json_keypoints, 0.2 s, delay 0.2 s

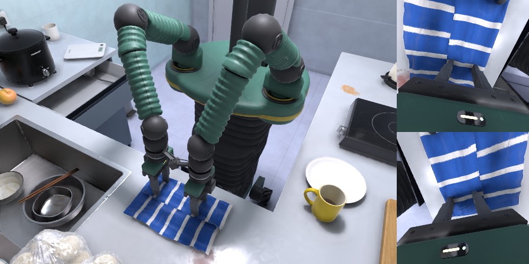R 490 -40 865, 2 0 -100, 100 3 2, 48. L 492 109 865, 3 0 -100, -100 -4 -3, 48. Base. Camera 943 363 1669, -63 -36 -68, -50 87 0
{"right": {"points": [487.3, -40.5, 984.7, 455.8, -41.5, 864.0, 524.2, -39.4, 865.5]}, "left": {"points": [488.5, 109.6, 984.9, 457.4, 108.2, 864.1, 525.8, 110.7, 865.9]}, "base": [0.0, 0.0, 0.000]}

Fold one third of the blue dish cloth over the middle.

{"right": {"points": [502.2, -39.6, 983.9, 458.6, -41.3, 863.3, 548.9, -38.6, 864.5]}, "left": {"points": [503.0, 111.1, 984.3, 460.4, 108.7, 863.6, 549.8, 112.0, 865.1]}}
